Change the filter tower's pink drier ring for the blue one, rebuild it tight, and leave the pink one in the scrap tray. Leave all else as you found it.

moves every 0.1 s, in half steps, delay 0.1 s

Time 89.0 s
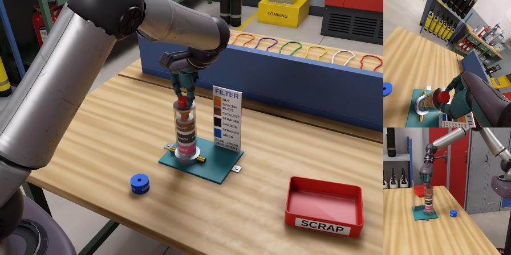C536 R487639477501600500428501570014t513526624i515565624m507545563r490542556l478542551e470550390

R497498498499334504500
R495498497498356503500
R498498496498404503500t502521493i503484495
hold
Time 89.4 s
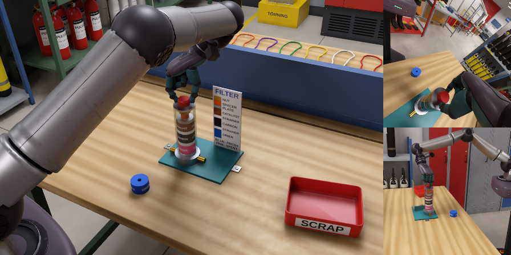C536 R486639477501600501400501498014t515526624i515565624m507545563r490543556l478542551e475567405

R498498496498480503500
hold
hold
hold
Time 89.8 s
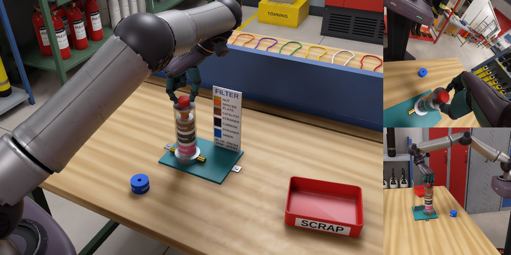C536 R486639477500600501401500489014t515526624i516565625m507545563r490543556l478542551e475569407

R498498496497502500500t501511498i501491498
R498498496497512500500t500501500i500499500
R500498497499554502500t500498500i500502500e502460462
R502498497500602500500t500497500i500504500
R502498497500640500500t501495499i500507500m500499502r500499502l500499501
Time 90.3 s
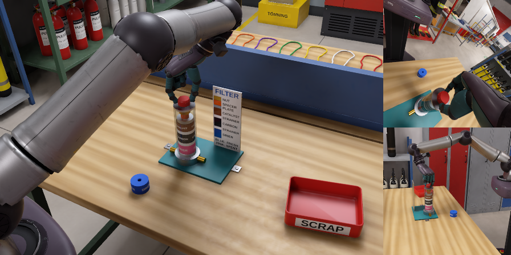C536 R486639477500600500400500501018t514523624i516567625m507545563r490543556l478542551e475564403

R502498497499658502500t501494500i500507501m500499506r500497503l500499504
R503498495500666503500t501496500m500498507r500498506l500499503
R503498495502670501500t500499500m499500506r500500504l501499505
R505500493500670500500m499500505r500500503
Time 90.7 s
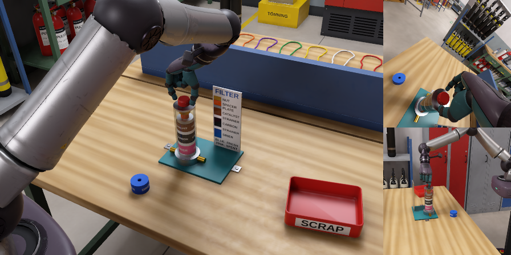C536 R486639477500600499432501573026t515518624i515574626m507543569r490540561l478540554e468547389

R505500493500668500500m500501504r500500502l500500503
R505500493502648501500r500500502l500500502
R503496495503628500500r500500502
R502496497504610498500r500500502
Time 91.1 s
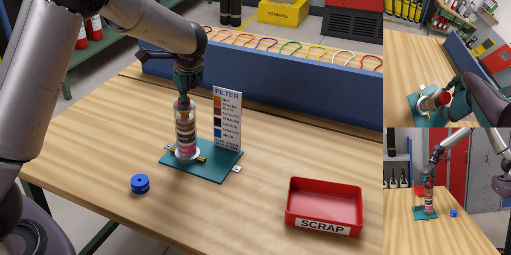C536 R486639476499600498510502600026t515519624i516575626m507544574r490541564l478540558e449535389

R501496498502602497500r500500502l501500501e357484566
R500496500501596498500
R500496500501594498500i499499499l501499501e357514576
R502496501501592498500e360528578
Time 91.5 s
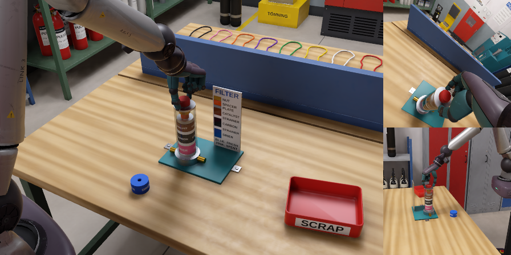C536 R486639476499600499560501580026t515519624i516575626m507544574r490541566l479540559e427533399

R502496501500602497500
R502494501500614497500
R500494503498630496500e358598606
R499494502498646496500
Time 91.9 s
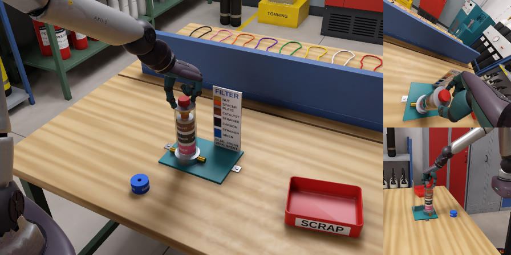C536 R487639475498600500593502538026t515519624i515574625m507544574r490541566l479539560e406542414

R498494503498656496500
R496496502498664496500
R493498503498666496500
R493500503497668498500
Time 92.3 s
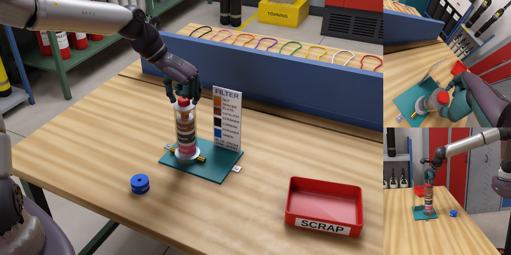C536 R487638476499600501591502458026t515518624i515574625m507544574r490541566l479539560e399561430

R493502503497648500500t500509500i501492500
R494504501496602502500t500511500i501489500
Rt500511500i501489500
R497502498498520503500t501500500i500497500
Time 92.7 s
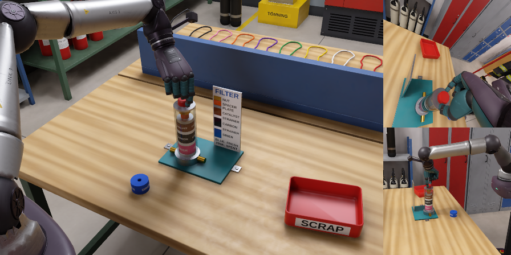C536 R486638476501600501540501408016t515525624i515568625m507544574r490541566l479539560e411573438

R500502497499486502500t502507498i501493498m500500499r500500499l500500499
R500502497499436502500t502515495i502487495m500500497r500500497l500500497
R501502498500388500500t502520494i502484494l501500497
R501500498500356500500i502484495m500500497r500500497
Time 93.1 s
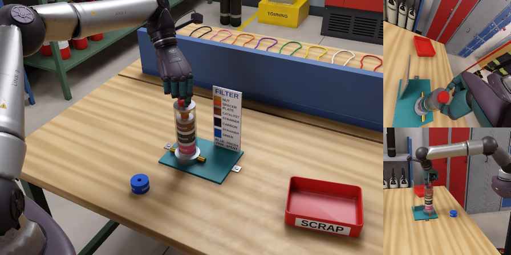C536 R486639476499600500551501414015t515526624i516566625m507544572r490541564l479539558e406569436

R502500497500340500500t502519495i503482495m500500497r500500497l501501497
R504500498501334498500i503482495m500500497
R503500500501338498500m500500497r500500497l500500498
R502502501502348497500m500500497r500501497l500500498
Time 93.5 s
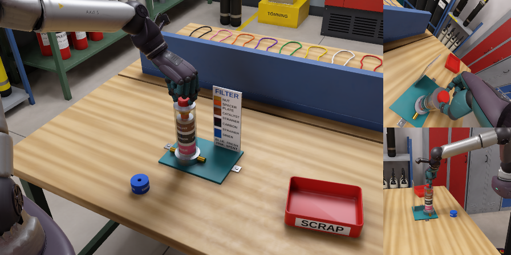C536 R487639476498600500598502479014t515526624i516566625m507544568r490540561l479540555e399551422

R500502503502360497500
R499500502502374497500t500519495m500500497r500501497l500501498
R498500503502390497500e637434405
R498500503501402498500e637456412
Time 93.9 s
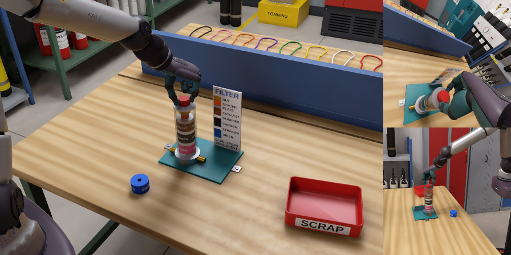C536 R487639476499600499586502551013t516527624i515566625m507544565r490541557l479540552e417536406

R498500503503408500500t500517495m500501498r500501499l500501499e637474420
R499500502502410501500e637488422
R499500502502408501500e634502430
R498500503502406501500
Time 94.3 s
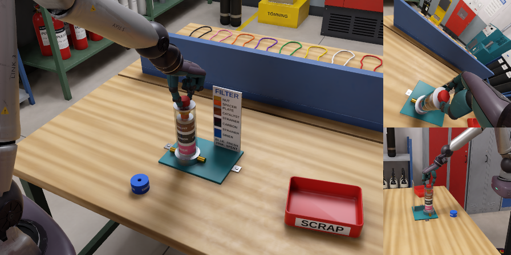C536 R487639476500600499551501586014t515528624i515567625m507545563r490542556l478541551e437532394

R498500503503396502500e633530446
R497500505502374504500
R497500505502354504500
R495498504502340504500
